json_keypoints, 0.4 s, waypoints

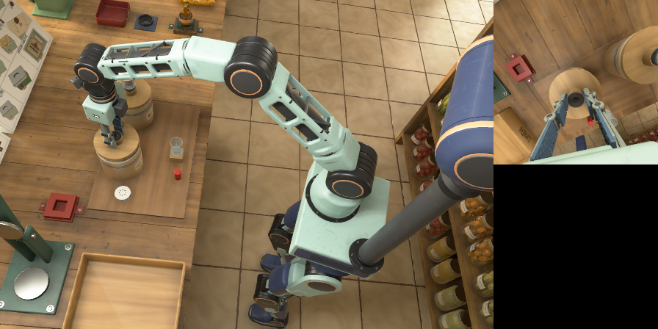R 646 17 172, 0 -1 -100, 1 -100 1, 36. Base. Camera 235 551 1147, 4 -51 -86, -95 -28 12
{"arm": {"points": [646.8, 17.6, 291.7, 646.3, 45.0, 171.5, 646.6, -11.2, 171.8]}, "base": [0.0, 0.0, 0.000]}

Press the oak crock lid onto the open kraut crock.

{"arm": {"points": [646.7, 17.2, 267.1, 646.5, 26.7, 147.1, 646.6, 6.4, 147.2]}, "base": [-0.2, 0.0, 0.000]}
